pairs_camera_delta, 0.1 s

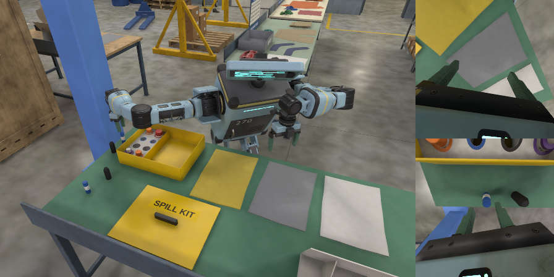R -509 -65 1598, 1 80 59, -15 59 -79, 46. L 333 32 1216, 1 81 59, 96 -18 23, 110. Base. Camera 996, -1 -81 -59

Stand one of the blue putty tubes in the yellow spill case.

R: position x=+0 y=+6 z=+2 rotation rx=+0.3 ry=+0.0 rz=-0.1 | L: position x=+0 y=+0 z=+0 | base forward=+0 left=+0 turn_left=+0.0
